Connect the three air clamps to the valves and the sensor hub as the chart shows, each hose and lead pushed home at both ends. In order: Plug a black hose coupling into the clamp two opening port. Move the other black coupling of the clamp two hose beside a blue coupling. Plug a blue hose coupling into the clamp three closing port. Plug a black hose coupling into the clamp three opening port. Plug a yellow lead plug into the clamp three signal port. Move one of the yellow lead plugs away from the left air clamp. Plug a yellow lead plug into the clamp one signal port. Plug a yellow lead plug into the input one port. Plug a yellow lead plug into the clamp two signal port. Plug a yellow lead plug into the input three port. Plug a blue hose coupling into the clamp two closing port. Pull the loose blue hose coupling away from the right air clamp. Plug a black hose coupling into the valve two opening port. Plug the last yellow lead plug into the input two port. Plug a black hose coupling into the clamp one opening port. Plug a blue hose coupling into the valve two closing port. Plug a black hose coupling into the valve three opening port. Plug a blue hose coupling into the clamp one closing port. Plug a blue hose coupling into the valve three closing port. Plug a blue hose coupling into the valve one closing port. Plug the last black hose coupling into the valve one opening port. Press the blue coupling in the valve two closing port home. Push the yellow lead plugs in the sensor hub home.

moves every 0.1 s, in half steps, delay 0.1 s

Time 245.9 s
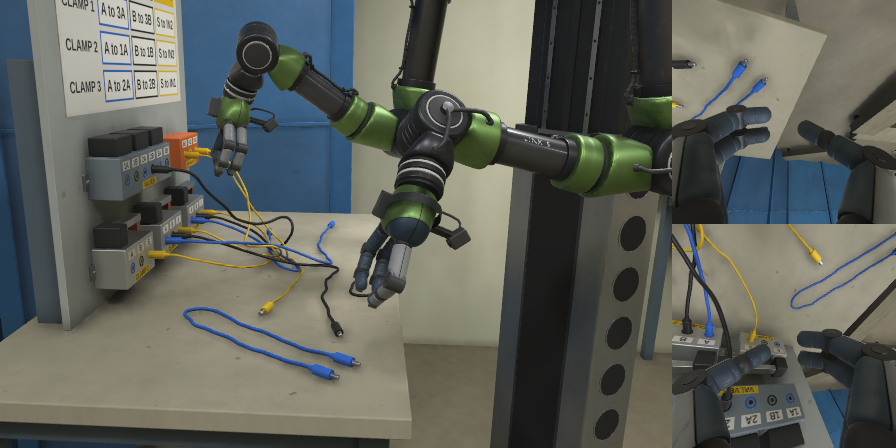C514 R452547516485594469553481418026t500478630i512521630m488521630e540528552 L510566425461592496510500400026t500522629i512479631m488479630e615525459

R597600433518432508500
R584610433518432508500
R572620435516434509500
R557626439516438509500
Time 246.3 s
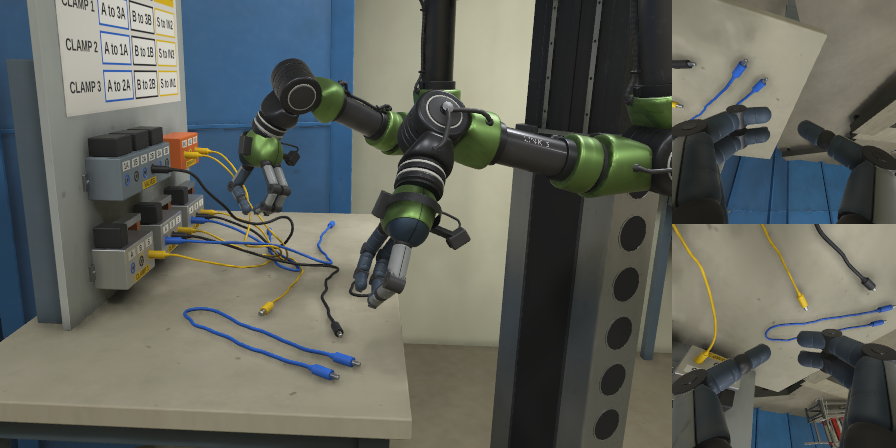C514 R466564505492597475581492442026t500478630i512521630m488521630e552528560 L510566425461592496510500400026t500522629i512479631m488479630e615525459

R541628443514444508500
R524618449509454507500
R510602458506466504500
R504578469503478503500
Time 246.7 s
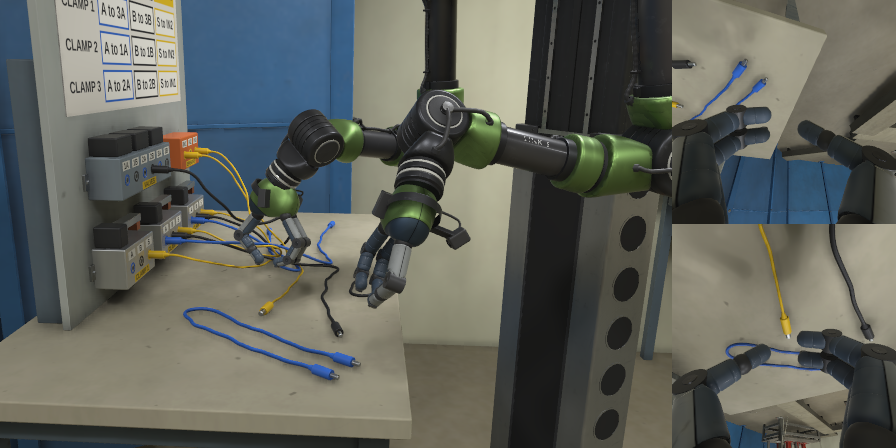C514 R471584497494598481594499467026t500478630i512521630m488521630e552527562 L510566425461592496510500400026t500522629i512479631m488479630e615525459

R499552479501488502500
R500530487
hold
hold
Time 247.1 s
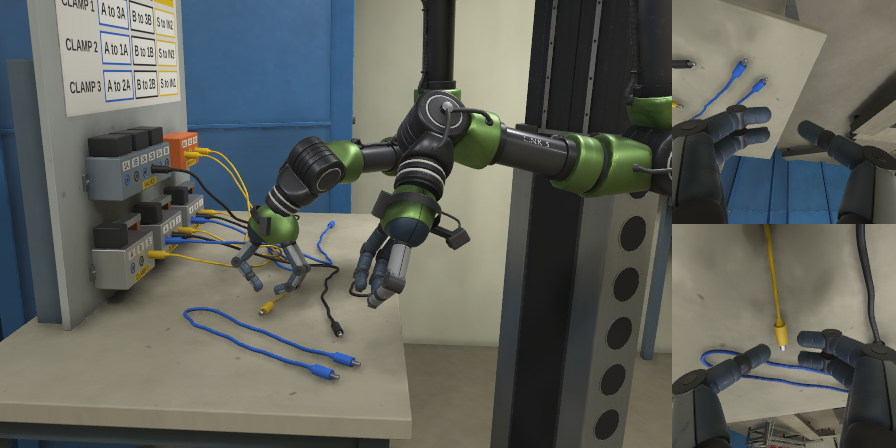C514 R471591493495598481596500472026t500478630i512521630m488521630e551528561 L510566425461592496510500400026t500522629i512479631m488479630e615525459

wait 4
R501498502
hold
hold
R499506503
R499514504
R498526505
